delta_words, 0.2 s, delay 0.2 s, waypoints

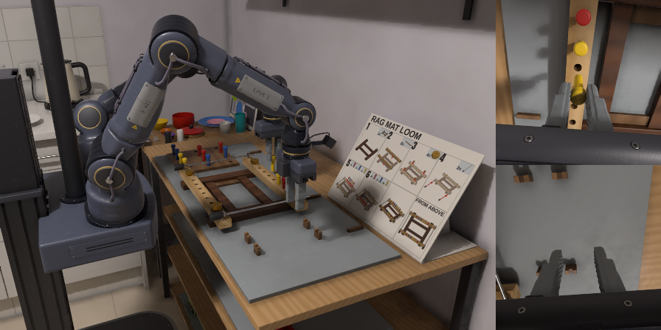R 109 492 964, 0 100 0, 41 0 -91, 35. L 75 508 1312, 0 100 0, -91 0 -40, 17. Base. Camera 645, -1 38 93, 100 1 0

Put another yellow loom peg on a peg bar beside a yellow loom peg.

R right 0 L right 4 down 8 near 7 tipaway 0 close 4 B501500500
